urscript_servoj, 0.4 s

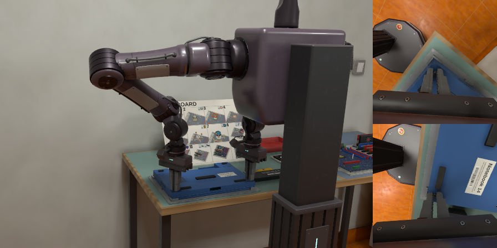R joints 82 8 -122 119 -64 -22 93, 233 -22 46, 0 0 -100, 96 28 0, 7. L joints 73 80 -119 133 -55 -32 77, 234 277 45, 0 -1 -100, 84 55 0, 8. Torso joints 800. Base. Camera -906 701 570, 90 -36 -24, -37 -93 2
servoj([1.4356, 0.1337, -2.1218, 2.0821, -1.1254, -0.3899, 1.6164]) # right
rq_move(238) # right
servoj([1.2745, 1.3896, -2.0718, 2.3213, -0.9572, -0.5533, 1.3446]) # left
rq_move(237) # left
set_torso([0.800])
set_base([0.000, 0.000, 0.0000])

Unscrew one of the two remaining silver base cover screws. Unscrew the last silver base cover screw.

servoj([1.4592, 0.1158, -2.1439, 2.0817, -1.0985, -0.3742, 1.4752]) # right
rq_move(204) # right
servoj([1.2634, 1.3866, -2.0574, 2.3211, -0.9694, -0.5501, 1.4985]) # left
rq_move(202) # left
set_base([0.000, 0.000, -0.0004])
